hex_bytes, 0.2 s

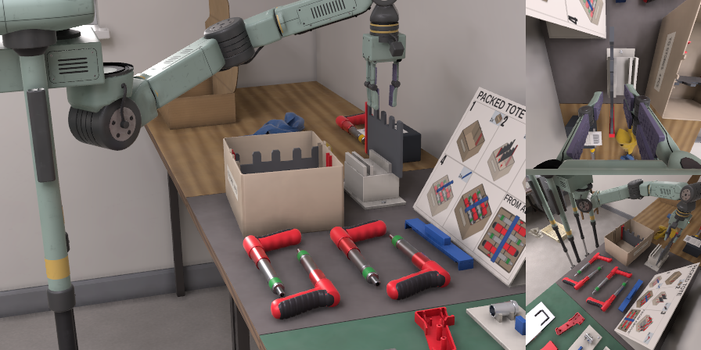R 256 468 1919, -1 100 0, -97 -1 -25, 34. Base. Camera 695, -1 32 95, 100 4 0

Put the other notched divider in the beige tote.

7FE7F7826800800800B7A800800800
